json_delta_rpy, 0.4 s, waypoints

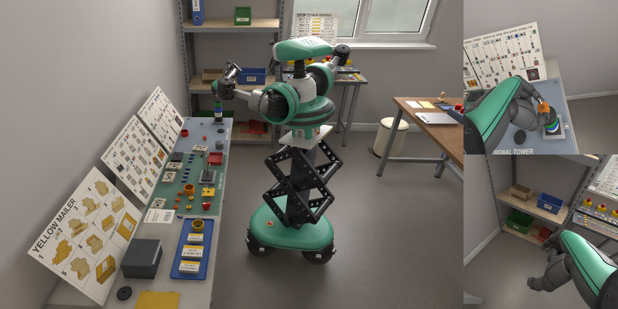R 480 -401 321, 30 24 -92, 62 -78 0, 43, tips 15 7 124, 15 86 125, 6 44 74, -10 40 66, -21 39 60. L 646 -23 217, 30 -25 -92, -62 -78 1, 10, tips 15 -28 124, 15 -63 125, 7 -44 66, -10 -41 59, -22 -41 53. Base. Camera -600 1348 942, 53 -65 -55, -78 -63 -1

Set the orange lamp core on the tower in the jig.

{"right": {"position": {"x": 0.1, "y": 0.1, "z": 0.1}, "rotation": {"roll": 0.0, "pitch": 0.0, "yaw": -0.1}, "thumb": {"thumb_x": 0.0, "thumb_y": -0.1, "thumb_z": 0.0}, "index": {"index_x": 0.0, "index_y": -0.3, "index_z": 0.0}, "middle": {"middle_x": 0.0, "middle_y": 0.1, "middle_z": -0.4}, "ring": {"ring_x": -0.1, "ring_y": -0.1, "ring_z": -0.1}, "little": {"little_x": -0.4, "little_y": -0.1, "little_z": 0.0}}, "left": {"position": {"x": 0.1, "y": -0.3, "z": -29.6}, "thumb": {"thumb_x": 0.0, "thumb_y": 1.1, "thumb_z": 0.0}, "index": {"index_x": 0.0, "index_y": -1.0, "index_z": 0.0}, "middle": {"middle_x": -0.1, "middle_y": 0.0, "middle_z": -0.1}, "ring": {"ring_x": 0.0, "ring_y": 0.8, "ring_z": -0.1}, "little": {"little_x": 0.2, "little_y": 0.0, "little_z": -0.1}}, "base": {"forward": 0.0, "left": -0.1, "turn_left": 0.0}}
